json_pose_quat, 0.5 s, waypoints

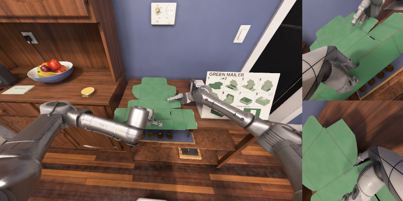R 732 -75 868, -7 96 -25, 61 -16 -77, 78, tips 12 8 135, 24 98 136, 6 105 136, -11 106 133. L 540 40 842, 3 -5 -100, -100 9 -3, 0, tips 18 -46 132, 27 -59 134, 7 -58 134, -11 -56 131. Base. Camera 165 6 1365, 74 5 -67, 7 -100 0
{"right": {"position": [0.732, -0.075, 0.868], "rotation": [0.587, -0.741, -0.279, -0.171], "gripper": 0.078, "thumb": [0.012, 0.008, 0.135], "index": [0.024, 0.098, 0.136], "middle": [0.006, 0.105, 0.136], "ring": [-0.011, 0.106, 0.133]}, "left": {"position": [0.540, 0.040, 0.842], "rotation": [0.005, 0.676, -0.737, 0.027], "gripper": 0.000, "thumb": [0.018, -0.046, 0.132], "index": [0.027, -0.059, 0.134], "middle": [0.007, -0.058, 0.134], "ring": [-0.011, -0.056, 0.131]}, "base": [0.000, 0.000, 0.000]}

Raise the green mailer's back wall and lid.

{"right": {"position": [0.733, -0.072, 0.864], "rotation": [0.584, -0.743, -0.267, -0.187], "gripper": 0.068, "thumb": [0.011, 0.006, 0.134], "index": [0.025, 0.096, 0.135], "middle": [0.006, 0.096, 0.136], "ring": [-0.011, 0.103, 0.131]}, "left": {"position": [0.548, 0.039, 0.842], "rotation": [0.006, 0.676, -0.736, 0.031], "thumb": [0.017, -0.045, 0.132], "index": [0.025, -0.062, 0.135], "middle": [0.006, -0.060, 0.134], "ring": [-0.011, -0.060, 0.132]}}
